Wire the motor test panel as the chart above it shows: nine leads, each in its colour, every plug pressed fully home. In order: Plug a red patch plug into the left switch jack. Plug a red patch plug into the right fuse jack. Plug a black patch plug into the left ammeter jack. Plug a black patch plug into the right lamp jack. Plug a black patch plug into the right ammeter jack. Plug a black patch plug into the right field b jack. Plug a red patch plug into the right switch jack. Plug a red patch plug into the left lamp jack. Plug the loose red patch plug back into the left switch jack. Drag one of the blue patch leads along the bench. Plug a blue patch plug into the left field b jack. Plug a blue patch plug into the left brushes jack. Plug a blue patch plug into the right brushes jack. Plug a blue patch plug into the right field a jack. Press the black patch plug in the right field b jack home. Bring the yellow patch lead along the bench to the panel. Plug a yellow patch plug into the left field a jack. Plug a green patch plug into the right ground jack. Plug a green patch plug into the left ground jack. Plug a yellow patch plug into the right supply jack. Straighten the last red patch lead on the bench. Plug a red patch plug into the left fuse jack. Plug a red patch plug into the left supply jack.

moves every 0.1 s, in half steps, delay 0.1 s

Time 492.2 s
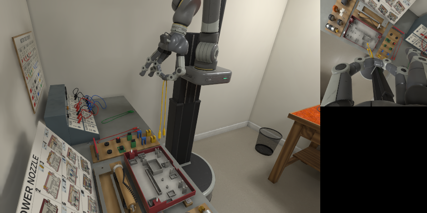C526 R508547416479597485420492559000t500490659i530595677m500507663r470594676e563436505

B500500479
R497500504 B500500471
R498500501 B500500463
B501500455
B500500447
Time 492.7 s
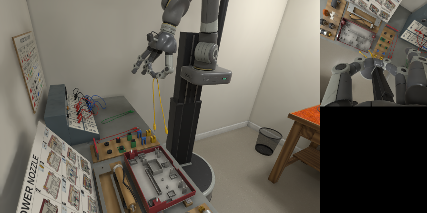C526 R496547423477597488427491567000t500490659i530595677m500507663r470594676e560436505

R498500501 B500500441
B500500435
B500500431
B500500427
B500500423
